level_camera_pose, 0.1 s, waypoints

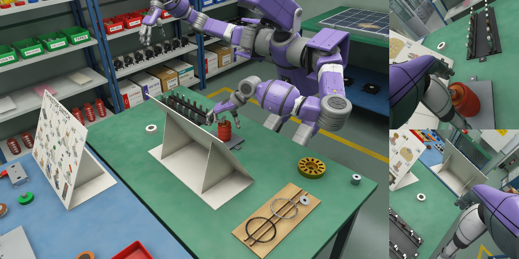R -219 457 1393, 0 100 0, -58 0 -81, 96, tips 15 -12 123, 21 106 124, 4 106 125, -13 107 122. L 72 708 1021, 0 100 1, 94 0 -34, 96, tips 15 12 123, 24 -106 124, 7 -106 125, -10 -40 66. Base. Camera 794, -4 58 81, 100 7 0
R445614598500600500442500419096t500500500i500500500m500500500r500500500 L518677505500600501594500466096t500500500i500500500m500500500r500500500 B500500500

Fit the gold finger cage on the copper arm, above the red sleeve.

L523662500500600501594500466096t500501500i500501500
